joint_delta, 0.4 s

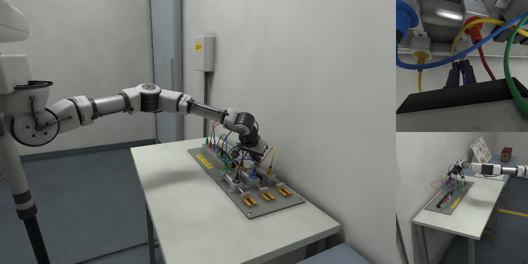R joints -26 96 107 68 -67 -65 -77, 988 -15 926, 52 25 -81, -42 91 0, 12. Torso joints 675. Base. Camera 431 -699 1335, 37 87 -33, 92 -38 1

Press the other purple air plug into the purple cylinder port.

R508488518488504517493488 T499 B500500500
